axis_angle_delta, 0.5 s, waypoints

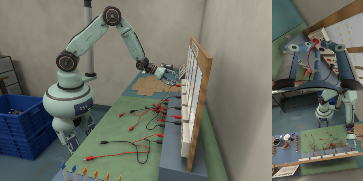R 520 409 192, 84 30 -44, 50 -74 44, 22, tips 0 -19 147, 16 9 146, -17 9 146. Base. Camera 860 -543 556, -52 75 -40, 82 57 -1

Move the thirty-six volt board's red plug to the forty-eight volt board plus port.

position: 1.9 0.5 -1.6; gripper: 2.2; thumb: 0.0 0.0 -0.1; index: 0.0 0.0 0.0; middle: 0.0 0.0 0.0
